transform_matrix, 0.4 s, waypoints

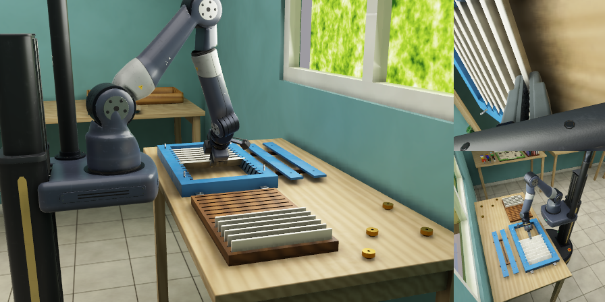R 396 220 15, 0 71 -71, -1 -71 -71, 5. Base. Camera 4 -1312 448, 27 93 -24, 96 -28 0
matrix: 1.000 -0.007 0.002 0.396 -0.006 -0.707 0.707 0.220 -0.003 -0.707 -0.707 0.015; gripper: 0.005
base: 0.000 0.000 0.000

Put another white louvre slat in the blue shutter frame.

matrix: 1.000 -0.007 0.005 0.396 -0.009 -0.706 0.708 0.226 -0.001 -0.708 -0.706 0.009; gripper: 0.000
